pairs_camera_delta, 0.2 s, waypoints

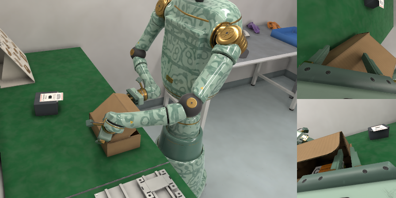R -155 12 1374, -88 25 -41, -48 -45 75, 22. L -208 141 1216, -41 25 88, 24 -90 37, 96. Base. Camera 880, 7 -84 -54

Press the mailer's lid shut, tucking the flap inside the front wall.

R: position x=+18 y=-8 z=+12 rotation rx=+4.3 ry=-4.7 rz=-4.1 | L: position x=+9 y=-4 z=+2 rotation rx=-0.2 ry=+0.2 rz=+0.0
